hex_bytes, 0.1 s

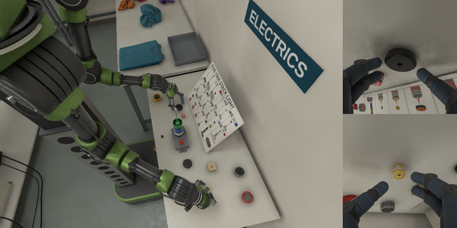R 76 884 160, 28 89 36, -68 -8 73, 34, tips 0 -26 145, 12 25 147, -12 25 147. L -36 919 683, 35 87 -35, 60 8 80, 53, tips 0 34 145, 12 -35 146, -12 -35 146. Base. Camera 947, -8 83 56, 100 9 0

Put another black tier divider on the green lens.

800800800800800800BAC8008008008008008008008008008098068028008008009808008408088007E58088007E2808800800800
